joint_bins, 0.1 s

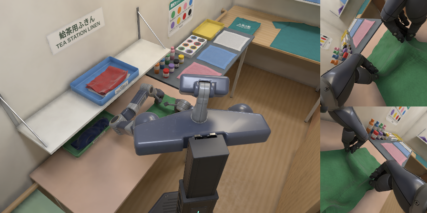R joints 15 34 -66 94 -6 -84 68, 519 -14 45, 14 10 -99, 97 -22 12, 0, tips 16 40 124, 22 53 126, 2 49 126, -13 47 122, -27 49 109. L joints 30 58 -71 68 62 -56 -27, 617 97 45, 13 9 -99, -58 81 0, 0, tips 16 -37 126, 23 -52 126, 4 -53 127, -13 -47 121, -28 -49 109. Torso joints 611. Base. Camera -608 246 1279, 69 -9 -72, -13 -99 0

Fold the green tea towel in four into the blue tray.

132 125 126 134 126 129 125 0 128 128 128 128 128 128 128 128 128 128 128 128 128 128 128 131 127 126 137 121 127 136 0 128 128 128 128 128 128 128 128 128 128 128 128 128 128 128 128 128 128 128
